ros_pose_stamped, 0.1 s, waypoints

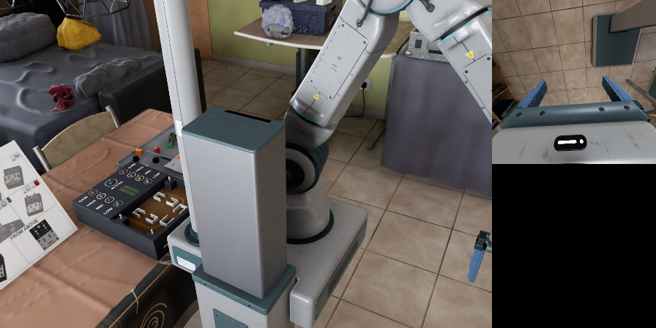R 9 -418 255, 0 0 -100, 0 100 0, 110. Base. Camera -609 -343 842, 68 48 -56, 54 -84 -6
pose: {position: {x: 0.0093, y: -0.4184, z: 0.2550}, orientation: {x: 0.000, y: 1.000, z: 0.000, w: 0.000}}
gripper: {position: 0.1100}
base: {forward: 0.0000, left: 0.0000, turn_left: 0.000}

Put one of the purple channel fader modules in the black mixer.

pose: {position: {x: 0.0092, y: -0.4185, z: 0.2552}, orientation: {x: 0.000, y: 1.000, z: 0.000, w: 0.000}}
base: {forward: 0.0774, left: 0.0000, turn_left: 0.002}
